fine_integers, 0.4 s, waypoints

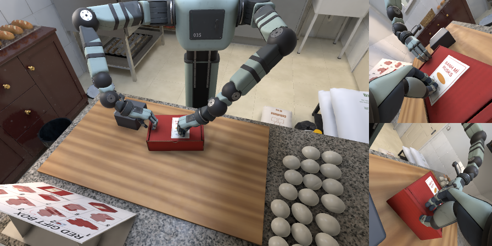R 435 -246 843, 7 20 -98, -3 98 20, 22, tips 12 22 104, 18 56 106, 3 57 105, -11 57 102. L 468 -95 844, -6 -14 -99, -1 99 -14, 0, tips 12 -40 103, 17 -44 106, 3 -42 105, -10 -42 102. Base. Camera 1022 -69 1514, -67 -3 -75, -2 100 -2
43483,-24640,84332,-367,30502,3025,2179,1246,2203,10428,1756,5576,10558,344,5708,10505,-1096,5690,10205,46815,-9461,84449,119,-30700,2102,0,1161,-4031,10290,1735,-4441,10564,335,-4160,10453,-1036,-4229,10227,0,0,0

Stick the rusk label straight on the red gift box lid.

43475,-24736,83383,-235,30580,2724,2422,1242,2208,10427,1758,6196,10656,342,5752,10500,-1092,5611,10199,46740,-8481,84082,138,-30653,2005,0,1429,-5047,9878,1699,-3611,10243,388,-3848,10334,-1035,-4250,10221,-3,7,1
